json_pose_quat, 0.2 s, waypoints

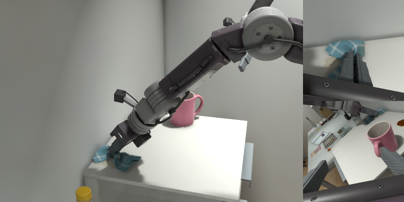R 439 -167 1033, 21 90 -38, 86 -36 -36, 110. L 696 166 900, 60 -24 -76, -37 -93 0, 5. Camera 349 897 1410, 28 -86 -42, -96 -29 -3
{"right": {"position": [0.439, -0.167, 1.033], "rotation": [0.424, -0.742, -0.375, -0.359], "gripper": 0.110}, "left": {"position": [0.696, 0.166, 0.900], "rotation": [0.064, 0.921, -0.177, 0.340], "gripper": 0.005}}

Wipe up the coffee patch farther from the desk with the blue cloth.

{"right": {"position": [0.440, -0.166, 1.033]}, "left": {"position": [0.697, 0.132, 0.897], "rotation": [0.077, 0.916, -0.200, 0.339], "gripper": 0.004}}
